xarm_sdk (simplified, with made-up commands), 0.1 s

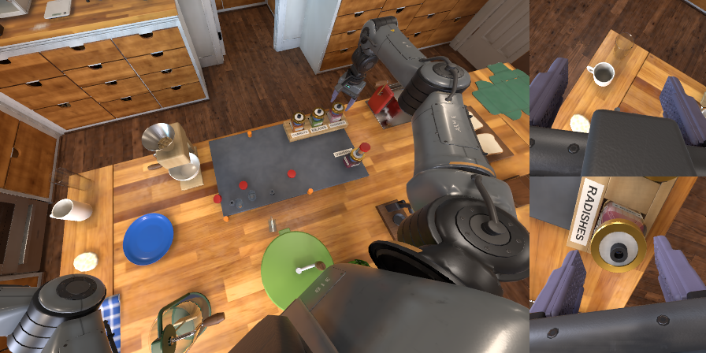R 452 -690 1056, 0 0 -100, 99 15 0, 68. L 685 472 1423, 71 0 -70, 0 -100 0, 94. Base. Head -39 69. Camera 203 -35 1688, 28 -23 -93, -63 -77 0
right.set_servo_cartesian([452.4, -690.4, 1056.5, 179.9, 0.1, 98.8])
right.set_gripper_position(618)
left.set_servo_cartesian([685.5, 472.0, 1422.6, -180.0, -45.2, 0.1])
left.set_gripper_position(850)
base.move(0.0, 0.0, 0.0)
head.move(-39.3, 68.7)

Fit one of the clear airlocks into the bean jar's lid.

right.set_servo_cartesian([449.6, -662.2, 1064.5, 179.9, 0.1, 106.3])
right.set_gripper_position(473)
left.set_servo_cartesian([685.2, 472.2, 1422.9, -179.9, -45.2, 0.1])
base.move(0.1, 0.2, 0.0)
